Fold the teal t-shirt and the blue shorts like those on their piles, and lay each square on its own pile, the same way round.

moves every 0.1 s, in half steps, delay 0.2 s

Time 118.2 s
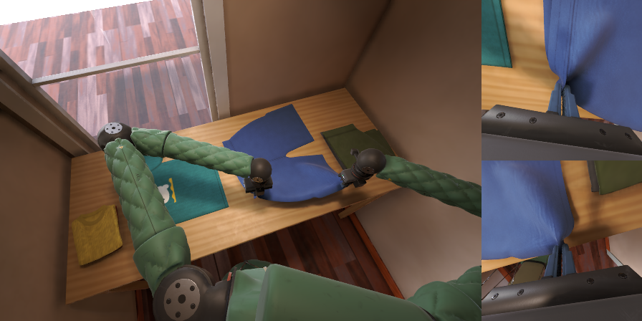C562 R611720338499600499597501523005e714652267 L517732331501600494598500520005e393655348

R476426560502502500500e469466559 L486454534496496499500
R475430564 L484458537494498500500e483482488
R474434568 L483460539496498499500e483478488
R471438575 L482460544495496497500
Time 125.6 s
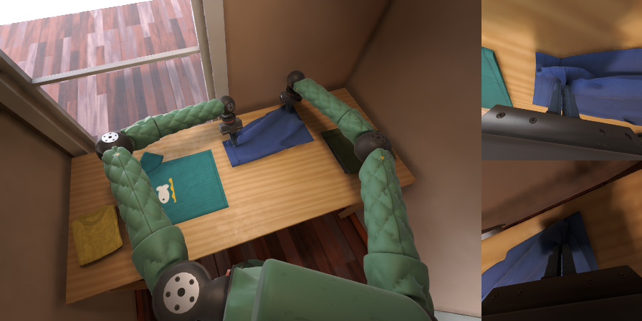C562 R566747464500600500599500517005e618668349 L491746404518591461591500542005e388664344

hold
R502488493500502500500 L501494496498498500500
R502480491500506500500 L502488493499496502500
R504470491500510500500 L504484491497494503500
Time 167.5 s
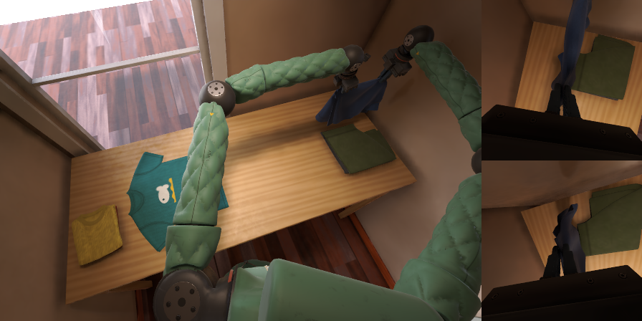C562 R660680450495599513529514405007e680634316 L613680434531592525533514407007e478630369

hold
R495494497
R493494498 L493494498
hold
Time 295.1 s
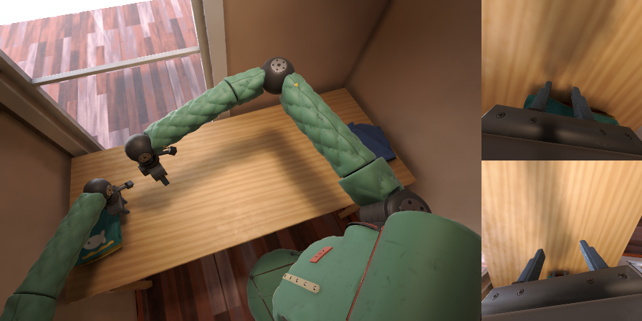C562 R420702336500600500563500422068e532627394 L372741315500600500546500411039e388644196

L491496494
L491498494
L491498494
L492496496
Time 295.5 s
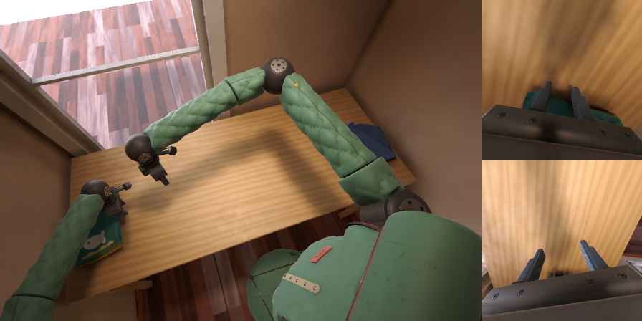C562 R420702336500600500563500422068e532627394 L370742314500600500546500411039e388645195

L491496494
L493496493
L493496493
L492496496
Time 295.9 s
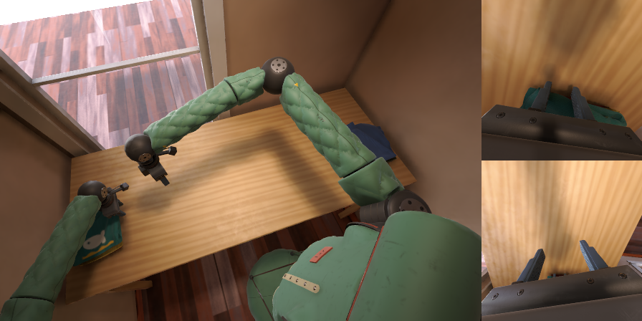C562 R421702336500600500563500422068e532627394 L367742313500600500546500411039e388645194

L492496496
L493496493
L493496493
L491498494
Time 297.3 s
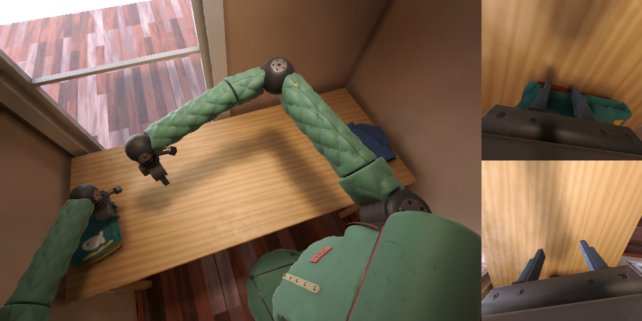C562 R421702336500600500563500422068e532627394 L362742310500600500546500411039e388646192

L516496509e499504527
L521494510e499504527
L525492512e500506524
L527494511500500500503e500508524
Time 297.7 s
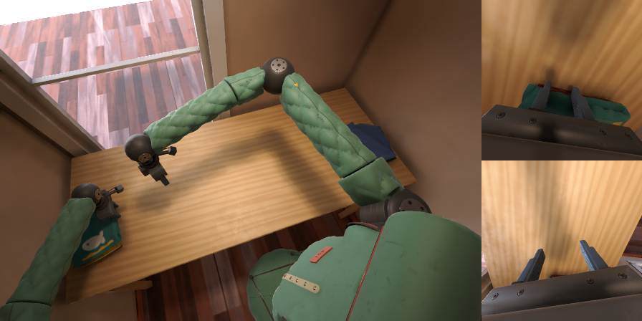C562 R420702336500600500563500422068e532627394 L363742311500600500546500411039e388646193

L523490508
L519486504500496500510
L515474494500488500500
L514460488500484500507
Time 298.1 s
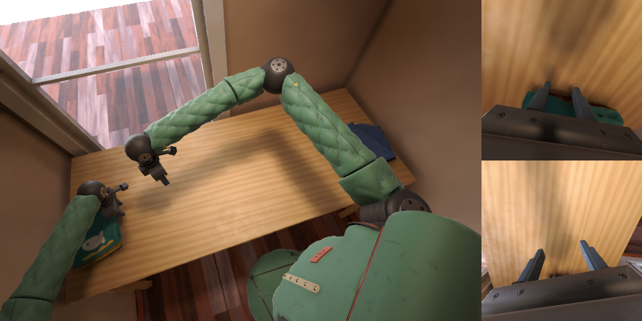C562 R420702336500600500563500422068e532626394 L368741314500600500546500411042e388644194

L512446482500482500500
L513438476500482500507e502480482
L512428472500482500500e503474476
L512424468500482500506e503476473
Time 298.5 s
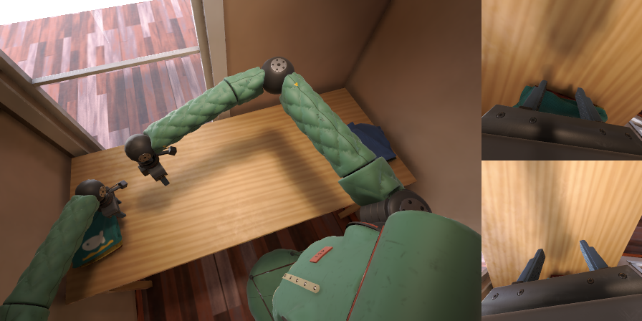C562 R420702336500600500563500422068e532627394 L370734311500600500554500416056e388642190

L511428463498482501500e505478475
L510432462498480501508
L509438460500476500500
L506444459500474500507
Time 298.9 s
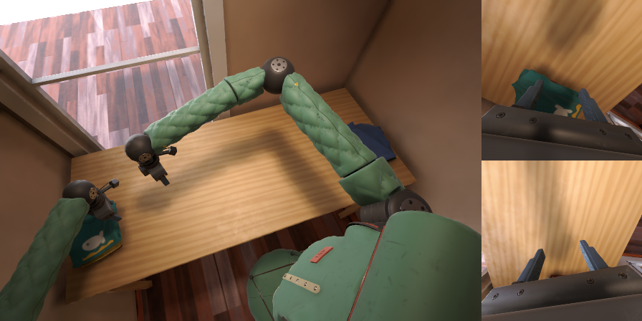C562 R421702336500600500563500422068e532627394 L372720305500600500565500424069e389635182

L503446452499470498500
L502444447499470498507e508486463
L501448441500470500500
L497448436500470500508
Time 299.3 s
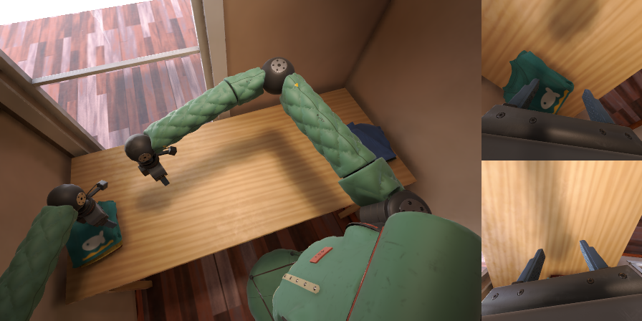C562 R420702336500600500563500422068e532627394 L373708296500600500578500438084e391632171

L493448430500468500500
L493448430500470500505
L493454430497472499500
L493460434497476499504e515498455
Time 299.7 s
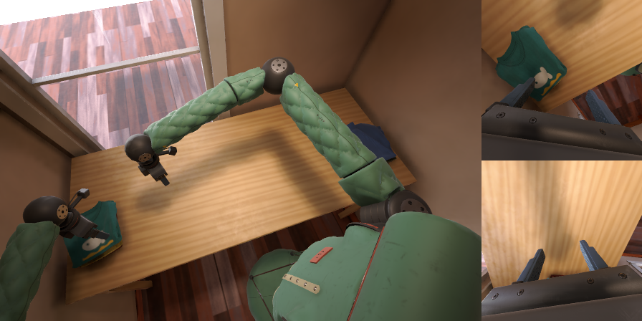C562 R421702336500600500563500422068e532627394 L372698283500600501590500456099e395630158

L495466443500480500500e514498464
L494472453500482500500
L498478465500486500500
L500484476500492500500
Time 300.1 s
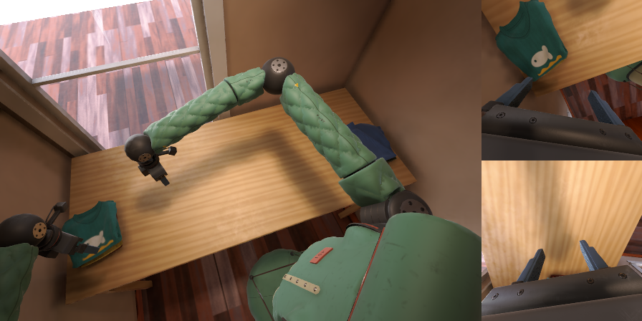C562 R421702336500600500563500422068e532627394 L370690269500600500596500473108e399630145

L501490487
hold
hold
hold
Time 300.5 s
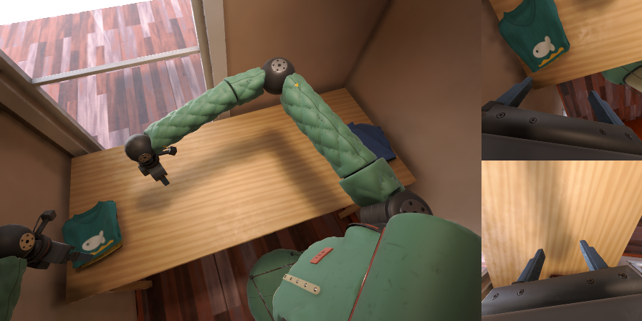C562 R421702336500600500563500422068e532627395 L369687263500600500598500480108e401631140

R513492501500500500503
R526488502500500500508
R542484505 L504496499500498500500
R558480506500500500511
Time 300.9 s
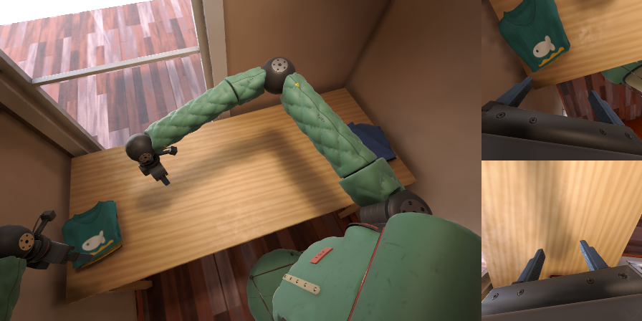C562 R422702336500600500563500422068e533627395 L369687263500600500598500480108e401631140

R566476508
R569474508502500499506
R569474508
R571476507500500500507
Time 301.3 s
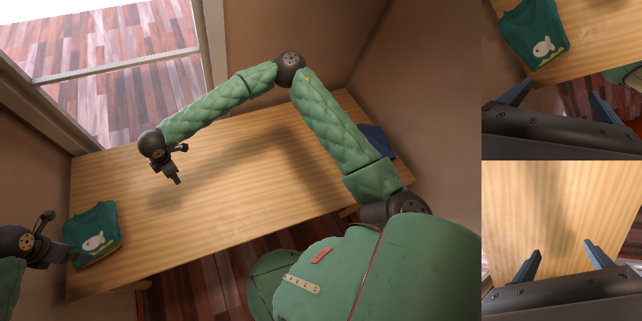C562 R433698338500600500563500422089e541624399 L369687263500600500598500481108e401631140

R571476507e544490518
R572474509500500500506
R571474507
R571476507499500498506
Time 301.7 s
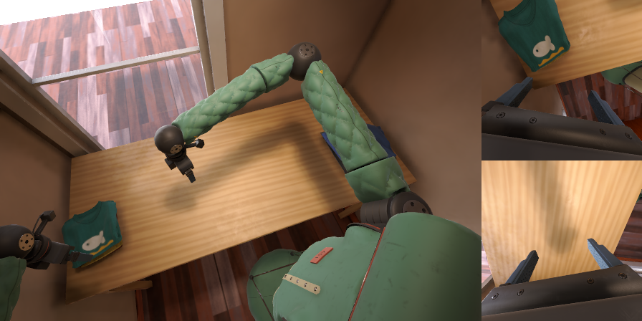C562 R447693339500600501563501422102e553621405 L369687263500600500598500481108e401631140

R566476508
R561478507
R547484504
R533488502
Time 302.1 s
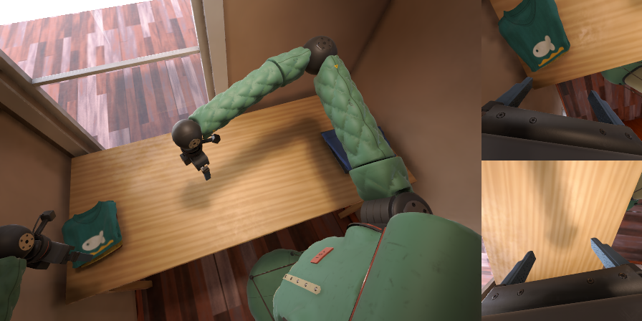C562 R461689341500600500563500422108e566618409 L369687263500600500598500481108e401631140

R516492501
hold
R503498501
hold
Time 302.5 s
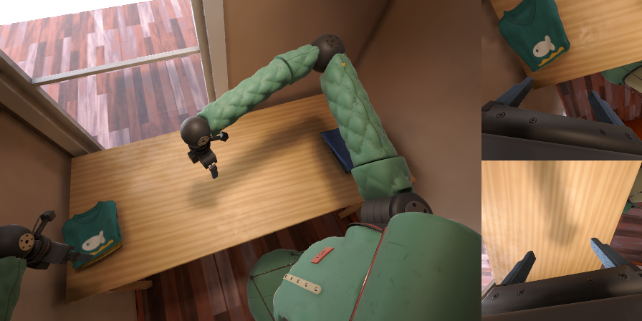C562 R466687342500600500563500422108e571618410 L369687263500600500598500481108e401631140

hold
hold
hold
hold
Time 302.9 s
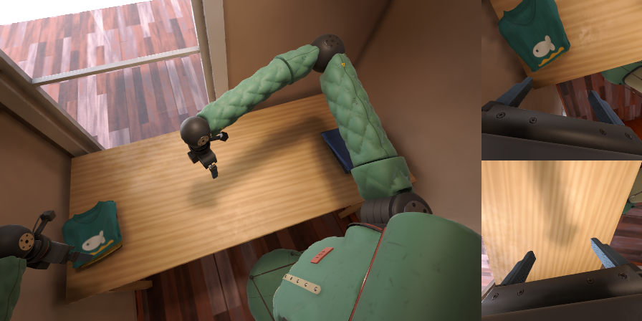C562 R466687342500600500563500422108e572618410 L369687263500600500598500481108e401631140

hold
hold
hold
hold
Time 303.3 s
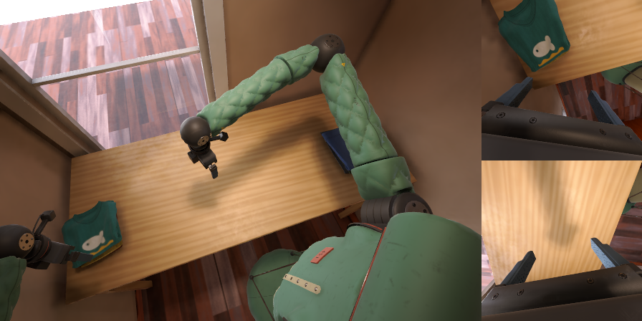C562 R466687342500600500563500422108e572618410 L369687263500600500598500481108e401631140

hold
hold
hold
hold
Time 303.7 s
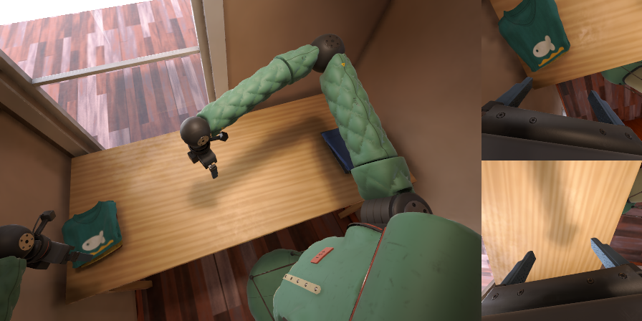C562 R466687342500600500563500422108e572618410 L369687263500600500598500481108e401631140

done
